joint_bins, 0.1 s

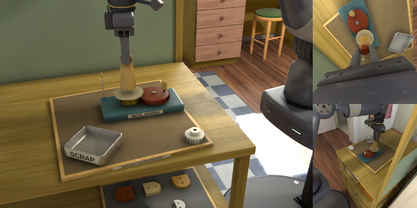R joints 13 41 53 0 85 5, 599 -123 170, 1 -1 -100, 30 95 0, 27. Torso joints 458. Base. Camera 846 663 499, -34 -80 -50, -92 40 -2

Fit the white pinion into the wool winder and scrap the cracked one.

128 128 128 128 128 85 0 128 128 128 128
